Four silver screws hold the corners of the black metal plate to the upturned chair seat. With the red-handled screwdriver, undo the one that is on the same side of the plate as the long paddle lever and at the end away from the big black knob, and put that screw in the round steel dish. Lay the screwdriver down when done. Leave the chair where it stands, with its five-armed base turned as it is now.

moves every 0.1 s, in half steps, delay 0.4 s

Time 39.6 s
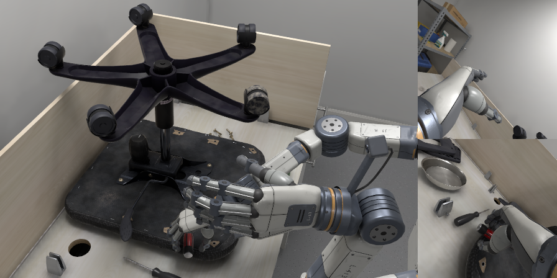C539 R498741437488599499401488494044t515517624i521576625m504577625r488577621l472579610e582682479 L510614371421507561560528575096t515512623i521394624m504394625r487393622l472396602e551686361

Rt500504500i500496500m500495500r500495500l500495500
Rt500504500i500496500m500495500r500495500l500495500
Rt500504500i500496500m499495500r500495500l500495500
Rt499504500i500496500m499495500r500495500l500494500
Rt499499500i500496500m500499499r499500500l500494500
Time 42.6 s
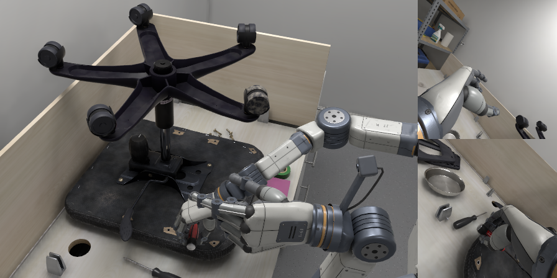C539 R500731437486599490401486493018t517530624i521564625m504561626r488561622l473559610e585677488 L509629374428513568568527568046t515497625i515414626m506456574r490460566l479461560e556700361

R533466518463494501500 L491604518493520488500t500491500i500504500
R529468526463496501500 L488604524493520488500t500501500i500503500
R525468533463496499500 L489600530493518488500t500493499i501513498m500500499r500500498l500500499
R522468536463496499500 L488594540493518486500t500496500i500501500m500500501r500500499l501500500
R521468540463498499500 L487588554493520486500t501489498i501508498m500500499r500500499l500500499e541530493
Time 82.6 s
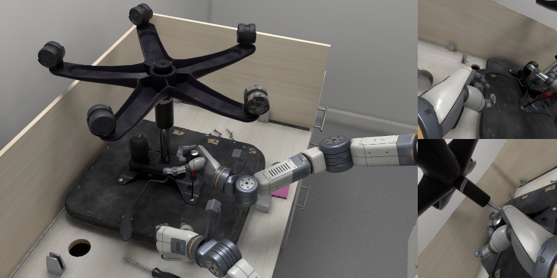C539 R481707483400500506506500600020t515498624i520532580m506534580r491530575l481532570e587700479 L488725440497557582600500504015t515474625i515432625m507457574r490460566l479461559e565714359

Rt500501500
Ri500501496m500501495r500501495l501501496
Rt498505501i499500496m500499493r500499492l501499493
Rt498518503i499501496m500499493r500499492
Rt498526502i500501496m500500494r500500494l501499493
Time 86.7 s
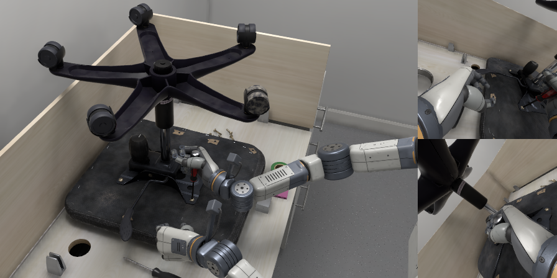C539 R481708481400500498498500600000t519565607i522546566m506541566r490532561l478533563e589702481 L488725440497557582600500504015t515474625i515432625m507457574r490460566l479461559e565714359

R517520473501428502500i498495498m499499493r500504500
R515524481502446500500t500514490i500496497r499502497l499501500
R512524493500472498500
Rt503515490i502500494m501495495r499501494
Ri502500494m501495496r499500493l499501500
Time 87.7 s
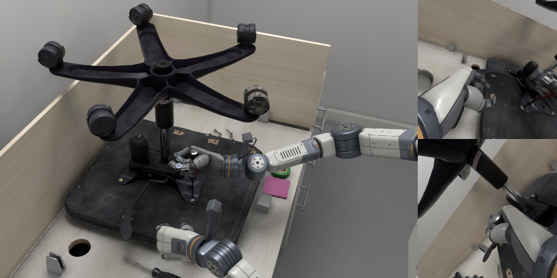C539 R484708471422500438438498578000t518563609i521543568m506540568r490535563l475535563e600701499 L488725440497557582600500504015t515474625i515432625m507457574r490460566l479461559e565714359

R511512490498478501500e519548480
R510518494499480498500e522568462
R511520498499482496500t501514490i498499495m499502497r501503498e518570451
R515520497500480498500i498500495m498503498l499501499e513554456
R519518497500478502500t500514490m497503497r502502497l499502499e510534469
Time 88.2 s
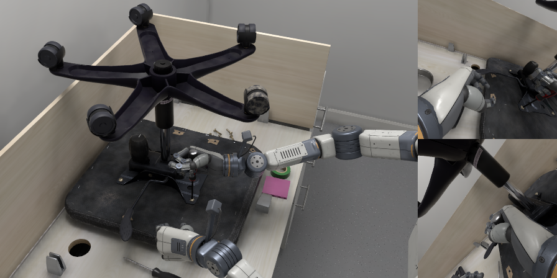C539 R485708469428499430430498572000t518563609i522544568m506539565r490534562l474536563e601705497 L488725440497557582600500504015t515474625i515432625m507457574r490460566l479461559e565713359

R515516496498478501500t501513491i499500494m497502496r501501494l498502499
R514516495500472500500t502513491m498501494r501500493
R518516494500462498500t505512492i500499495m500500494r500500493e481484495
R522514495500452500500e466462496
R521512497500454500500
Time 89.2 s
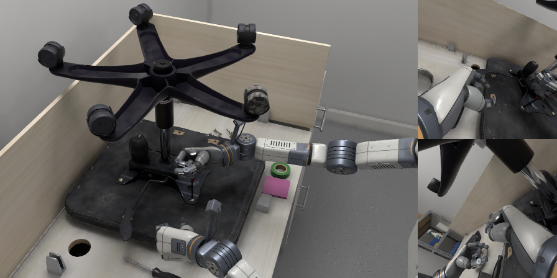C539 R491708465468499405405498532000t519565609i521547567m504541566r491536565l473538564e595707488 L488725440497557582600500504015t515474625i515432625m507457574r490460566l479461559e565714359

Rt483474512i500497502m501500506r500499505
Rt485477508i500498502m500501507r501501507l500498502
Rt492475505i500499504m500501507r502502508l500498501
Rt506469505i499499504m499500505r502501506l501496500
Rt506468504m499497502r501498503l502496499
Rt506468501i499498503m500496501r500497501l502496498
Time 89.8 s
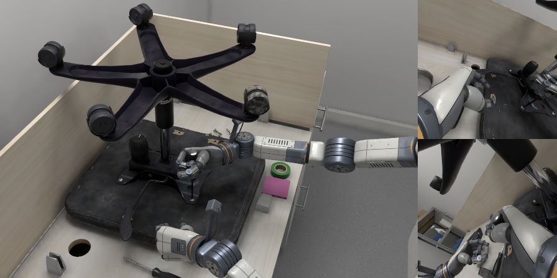C539 R492708465471499404404498529000t507548620i522542570m507539570r489534568l474538567e593704488 L488725440497557582600500504015t515474625i515432625m507457574r490460566l479461559e565714359

Rt502475497i500498502m500496501r500497499l502499498
Rt501485497i500498502m500497502l501502499
Ri500498502m500498502l500504501
Ri500499502m500499502l500504501
Rt501500500l500504500
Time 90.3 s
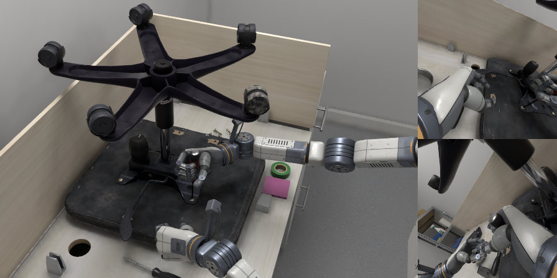C539 R492709466471499404404499529015t509509625i521540575m506538576r491534575l475533567e593704487 L488725440497557582600500504015t515474625i515432625m507457574r490460566l479461559e565714359

Rt500501501l500504501
R498500501500504500500
R491500504500520498500l501501502
R486498507501536496500l501497501
R490496508500536498500l501496499
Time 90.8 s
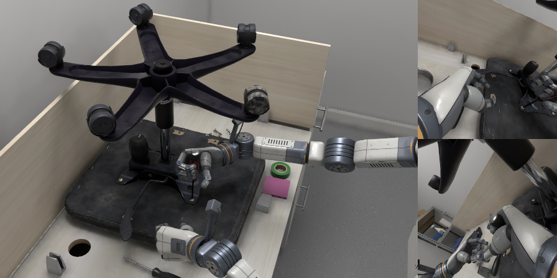C539 R492709465471499404404499529027t511494622i521538578m506534579r491532574l475538567e593704487 L488725440497557582600500504015t515474625i515432625m507457574r490460566l479461559e565714359

R492496508500528500500t500500499l501496499
R492498508500524500500l500498498
R492498506500520500500l500500498
Rt501499500l500502498
R500500500500504500500l500503499
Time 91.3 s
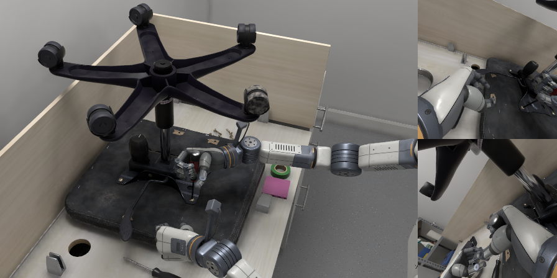C539 R489709467453500412412500547027t510494623i521538578m506534579r491532574l475537569e600711490 L488725440497557582600500504015t515474625i515432625m507457574r490460566l479461559e565714359

Rt499500500l500503500
Rt499500500l500503501
R500500500500500500500t501500500l501502502
R498500501500506500500l501500502
R493496502502516500500t501500500l501498501
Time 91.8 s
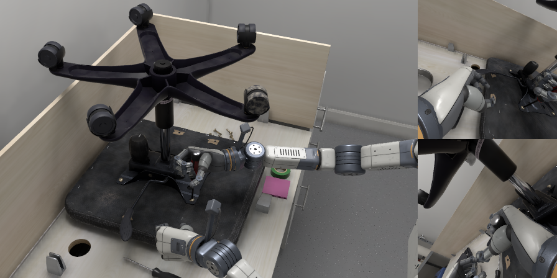C539 R488708468441500420420500559027t511494623i521538578m506534579r491532574l475537566e603712492 L488725440497557582600500504015t515474625i515432625m507457574r490460566l479461559e565714359

R491492504501522502500t499501500l502496499
R492492506500526502500e490438543
R492496515500538502500t500499500l500498498
R488500522500548498500t501499500l499501499
R492504515500534498500l498502500
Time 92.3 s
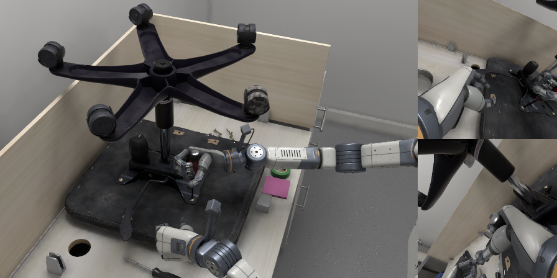C539 R486708469435500424424500565027t512494623i521538578m506534579r491532574l476537569e602708496 L488725440497557582600500504015t515474625i515432625m507457574r490460566l479461559e565714359

R497502503500514498500t500501500l499503500
R500502502t499501500l499504500
Rl500504500
R500500500500500500500t501500501i499498500r500499499l501502501
Rt503509502i499498493m499499493r500499492l500499494
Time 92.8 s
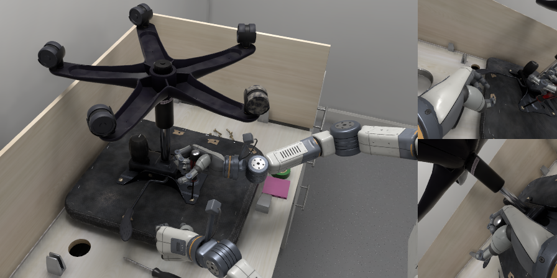C539 R484707473415500447447500585028t511494623i521538578m506534579r491532574l476535567e599699499 L488725440497557582600500504015t515474625i515432625m507457574r490460566l479461559e565713359

Rt502523503
Rt500526503m499499493r500500493l500499494
Rt500527501i500501496m500501496r500501496
Rt506530497i500502497m500502497r500502496
Rt507531493i500502497m500502497r500502497
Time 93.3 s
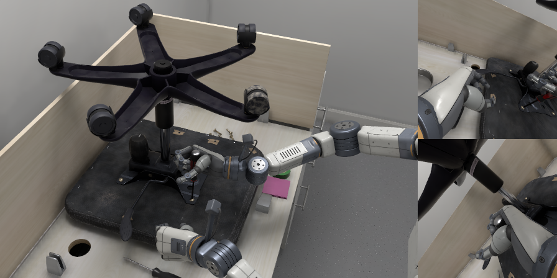C539 R484707473415500448448501585024t512496624i520536577m506534577r491531572l475537567e599699499 L488725440497557582600500504015t515474625i515432625m507457574r490460566l479461559e565713359

Rt507530490i500502497m500502497r500502497
Rt506529487i500502497m500502497r500502497
Rt506527484i500502496m500503497r499502498
Rt505525482r499503498l500500497
Rt503523480i501501496m500503498
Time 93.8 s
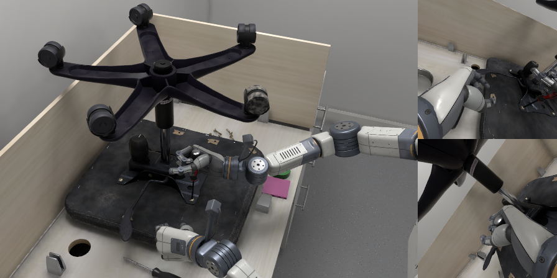C539 R484707473415499448448501585000t517539623i520538568m505536568r491533563l475536563e599699499 L488725440497557582600500504015t515474625i515432625m507457574r490460566l479461559e565713359

hold
Rt500514489i500501498m500501499l501500498
Rt502515490i499501496m500502497r500502496l502500494
Rt502514490i499501494m500502495r500502495
Rm500501495
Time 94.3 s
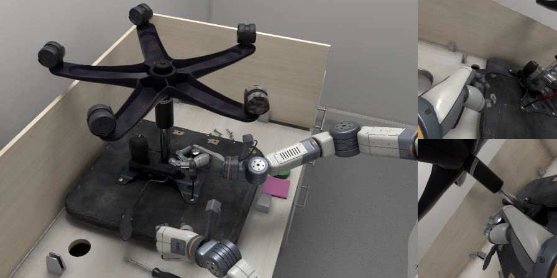C539 R484707473415499448448501585000t520560610i520540566m505538566r490535562l475536562e599700499 L488725440497557582600500504015t515474625i515432625m507457574r490460566l479461559e565713359

Rt502515489m501501495r501501495
hold
Rr500502495
Ri501500495r499502496l500501497
hold
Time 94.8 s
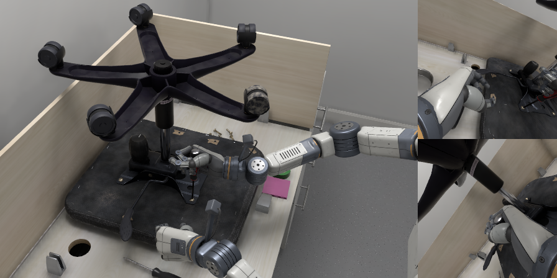C539 R484707473415499448448500585000t519562608i520541566m506539565r491535560l477535559e599700499 L488725440497557582600500504015t515474625i515432625m507457574r490460566l479461559e565713359

Rt501515488i500501497m499502499r499503498
Rt499516488i500501495m499503499r499503499
Rt498516488r499503499
Rt498516488i500501494
Rr500502497
R500506502m500502497r500502496
R501512502i500500494m501502496r500501495
R501516502
R501522504
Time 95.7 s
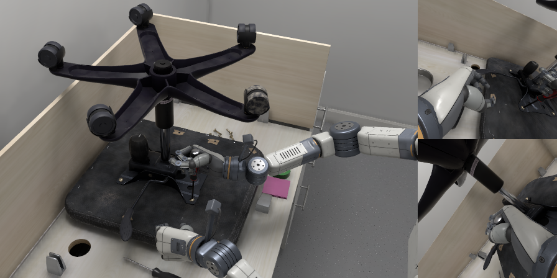C539 R484707473415499448448501585000t516563608i520541566m505539566r490536562l476535560e599699499 L488725440497557582600500504015t515474625i515432625m507457574r490460566l479461559e565713359

R501528504
R501532504
R504534501500490498500
R509534496500476500500
R512534493498466500500
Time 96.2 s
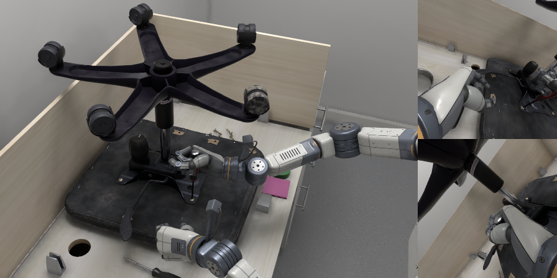C539 R483707472415499448448500585000t517562608i520541566m505539565r490535561l476535560e598700498 L488725440497557582600500504015t515474625i515432625m507457574r490460566l479461559e565713359

R514536493496464499500t503515489i501501497m500501498r500502497
R513538497499476498500i501501495m500501497
Ri501500494m500501495r499502496
Ri500500494m499501494r499501495
Rm499500493r498500494
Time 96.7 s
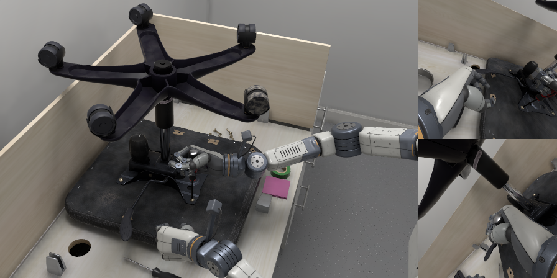C539 R484707470425500434434499575000t517563608i520542566m506540566r491535562l477535561e599700499 L488725440497557582600500504015t515474625i515432625m507457574r490460566l479461559e565713359

Rt500511492i500499496m499499496r498499496l499500497
Rt490479512i500497502m500499506r499500507l500501506
Rt492480509m501500507r501500507
Rt494476509i501498503m502501507r502501507l500502506
Rt501471508i500499504m502502508r501502508l501502506
Rt503468508i500499504m500500506r500500505l502501504
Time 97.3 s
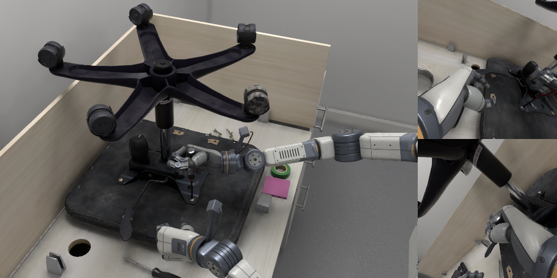C539 R484708471429500430430500571000t518563609i521543567m505539566r490534563l478534562e600704497 L488725440497557582600500504015t515474625i515432625m507457574r490460566l479461559e565713359

Rt502469504i499499503m499498503r500498503l501498502
Rt501476500i499498502m499497501r500497502l501497500
Rt500483499i499497501m499497501l501497500
Rt501490500i499497501m500497502r500498503l501498501
Ri499497501m500498502r500498503l501499502
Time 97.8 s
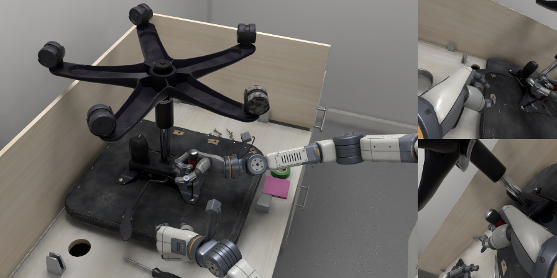C539 R486713470430501429429501570003t513520625i521539573m507539578r491535575l479536572e602706497 L488725440497557582600500504015t515474625i515432625m507457574r490460566l479461559e565713359

Rt501498500i500498502m500498503r500499503l501499502
Rt501499500i500498503m500499504
Ri500499503m500499504
Ri500499503
R498496500500506502500i500499503
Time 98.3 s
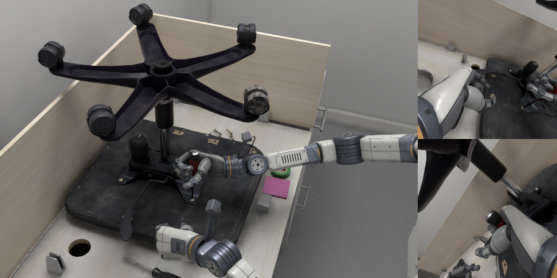C539 R486712470430500429429501570021t514499624i520535575m506535580r491531579l480532573e602706497 L488725440497557582600500504015t515474625i515432625m507457574r490460566l479461559e565713359

R497496503500514502500i500499503e497492503
R494496507500520500500i500499503
R494500509500522498500i500499503
R494498509500524500500t500499500i500499503
R494498507500522500500t500499500i500499503
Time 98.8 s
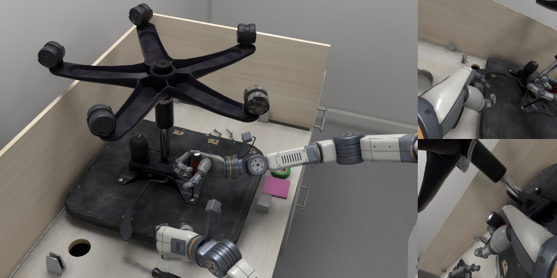C539 R486711470428499431431500572020t515498624i520533580m506533584r491531580l480532574e602705498 L488725440497557582600500504015t515474625i515432625m507457574r490460566l479461559e565713359

R494494509500528500500
R491492518500548500500
R490490522498564500500
R493490527498570500500t500501500
R497492528500570500500t499500500
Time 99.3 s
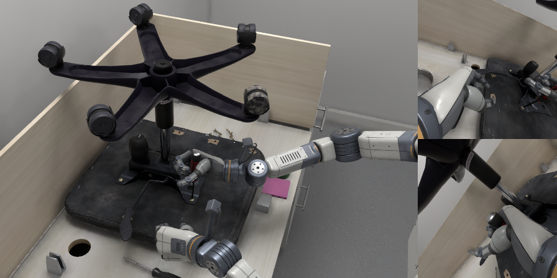C539 R484711473415500448448500585020t515497624i520531585m506533584r491531580l480532574e599703497 L488725440497557582600500504015t515474625i515432625m507457574r490460566l479461559e565713359

R501492523500560500500
R502492517500550500500t499500500e459470414
R503494515500542502500t500501500e463458417
R504494509500526502500e477470443
R503496503500510500500t501499500
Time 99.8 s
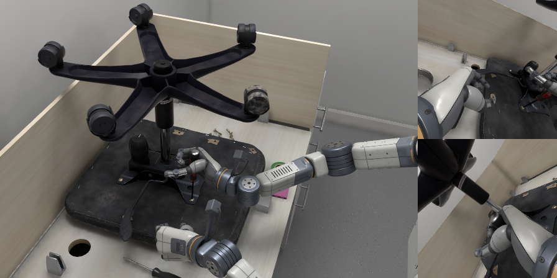C539 R481709481400500497497500600019t515498625i520531585m506533584r491531580l480532574e590704482 L488725440497557582600500504015t515474625i515432625m507457574r490460566l479461559e565713359

Rt501500500
hold
Rt500503500i499500496m500499494r500499493l501499494
Rt498510500i499500495m500497491r500498491l501498493
Rt497521502r500498491l501498493
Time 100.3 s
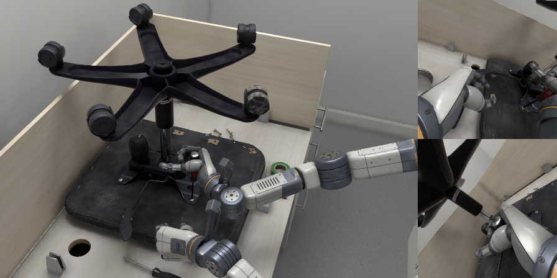C539 R482707485404500527527500596019t515498625i520531585m506533584r491531580l480532574e583697465 L488725440497557582600500504015t515474625i515432625m507457574r490460566l479461559e565713359

Rt498526502i500501496m500500494r500499493l501500494
Rt501528499i500501497m500501496r500501495
Rt506531493i500501496m500502496l500501496
Rt507531491i500501496m500502496r499502497l501501496
Rt506529488i500501496r499502497l501501496
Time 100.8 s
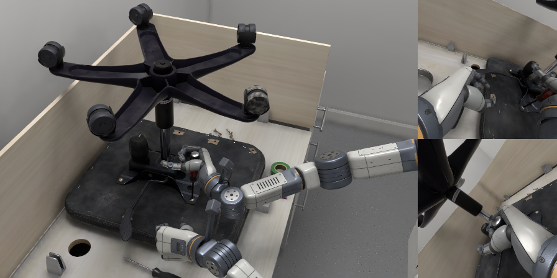C539 R482707485404500527527500596001t513516626i519531580m506531575r492529570l481530566e583697465 L488725440497557582600500504015t515474625i515432625m507457574r490460566l479461559e565713359

Rt506527485i500501496m500501496r499502497l502501496
R500500500t506526483i500500495m500501496r500502497
Rt505524481i500500494m500501495
Rt505522480i500499494m500502496r499502497
hold
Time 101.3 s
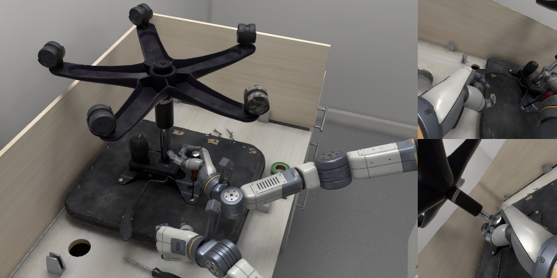C539 R482707486404500527527500596000t519550617i519536576m506536571r491531565l481531563e583697465 L488725440497557582600500504015t515474625i515432625m507457574r490460566l479461559e565713359

Rt502509496i500499493m499502497r499502497l499501497
Rt502516490i500499494m499502497r499502496
Rt502516489l499501497
Ri500499493m500502496r499501495
Ri500499494l499501497
Ri500499494r499501495
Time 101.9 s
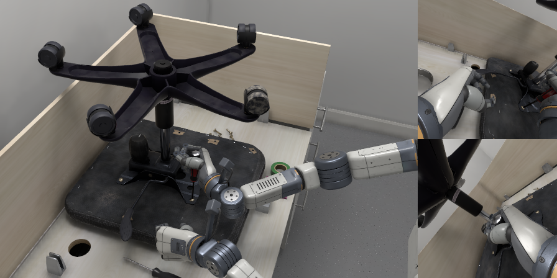C539 R482707486404499527527500596000t519562608i521541571m505538566r491533564l480532562e583697465 L488725440497557582600500504015t515474625i515432625m507457574r490460566l479461559e565713359

Ri500499494m501502496
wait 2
Rt499514489i499499494m500502497r501503498l499501497
Rt498514488i499500494m499502497
hold
Rt499514489i500500494m499502496r500502496l499501497
Rt501508497i500499495m500502496l501501496
Rt504514489i501499495r499501494l502501495
Rt504515487m502501495r498500493
Ri501499495m502501494
Rm503501493r498500493
hold
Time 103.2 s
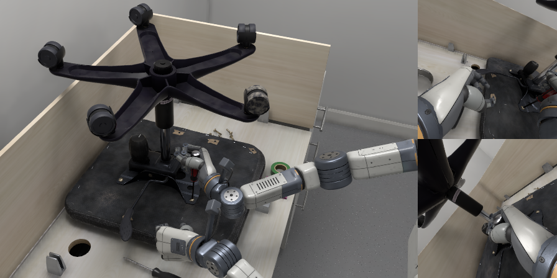C539 R482707485404499527527501596000t517565607i521545568m505539566r491534563l480532562e583697465 L488725440497557582600500504015t515474625i515432625m507457574r490460566l479461559e565713359

Rm501501494r499501494
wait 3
Rt505514489i498497497m498503498r501503498l500501496
Rm497503498r501503499
Rt503515488i497497497
Rr500503498
Ri499498496m500502496r500502496
Ri501498496m502501495r499501495l500501496
Ri502498496m503501494r498500494
hold
hold
R500504500t501516487i499498496m499501498r500502497
R500510500t499516486i498498496m499502497r501502497
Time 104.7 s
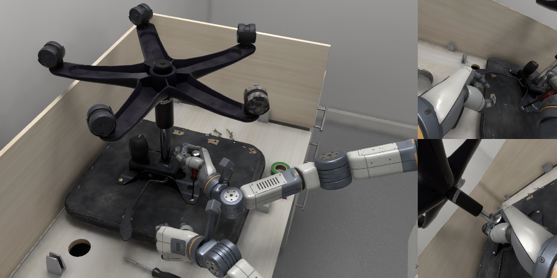C539 R482707485404499527527500596000t518566605i520545568m504540566r491534563l480532562e583697465 L488725440497557582600500504015t515474625i515432625m507457574r490460566l479461559e565713359

R500516500m499502497
R502522500i498498496m499502496r501502496
R502526500m500501495r500501495l499501496
R501528502t501516487i500498496m501501495r499501494
R503530503
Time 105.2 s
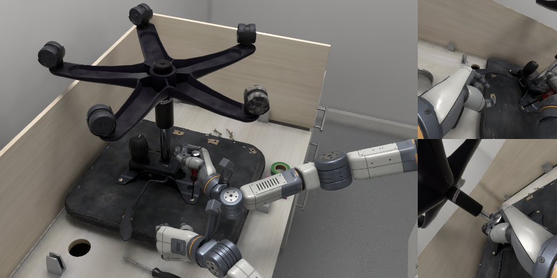C539 R482707486404498527527500596000t516566605i521545568m505540566r491534563l480532562e583697465 L488725440497557582600500504015t515474625i515432625m507457574r490460566l479461559e565713359

hold
hold
R502528499500488502500
R504530493500472502500
R505528489498466501500e537546577
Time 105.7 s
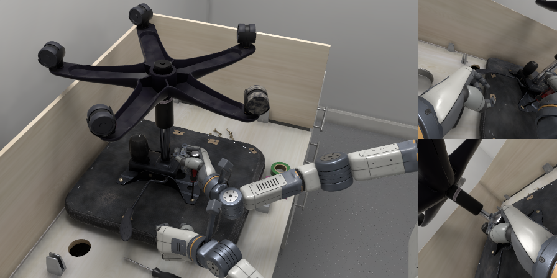C539 R482707485404500527527500596000t516566605i521545568m505540565r491534563l480532562e583697463 L488725440497557582600500504015t515474625i515432625m507457574r490460566l479461559e565713359

R505528489500464500500i500497497m500500498r499502496
R503528486500462500500t502515487i501496497m501500496r499501495
R501526486500460502500t502515488i501496498m501499495r498500493
R502526482500454502500m501499494
R508522475500434502500i500496498r499500493e544496583
